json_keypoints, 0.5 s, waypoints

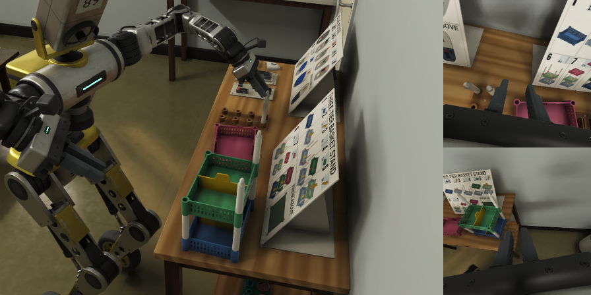R 456 -367 406, 63 43 -64, 56 -83 0, 15. L 451 415 182, 64 15 -75, 24 -97 0, 32. Base. Camera 909 -804 920, -35 72 -60, 88 47 4
{"right": {"points": [379.7, -418.1, 483.6, 446.2, -352.3, 406.4, 465.5, -381.2, 406.3]}, "left": {"points": [374.6, 396.3, 272.4, 457.5, 389.6, 182.1, 445.3, 439.8, 182.0]}, "base": [0.0, 0.0, 0.000]}

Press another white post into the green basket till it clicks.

{"right": {"points": [379.5, -417.1, 483.5, 446.0, -351.4, 406.2, 465.3, -380.3, 406.2]}, "left": {"points": [363.7, 449.5, 235.5, 446.3, 445.0, 144.9, 433.2, 495.0, 145.1]}, "base": [-0.3, 0.0, 0.000]}
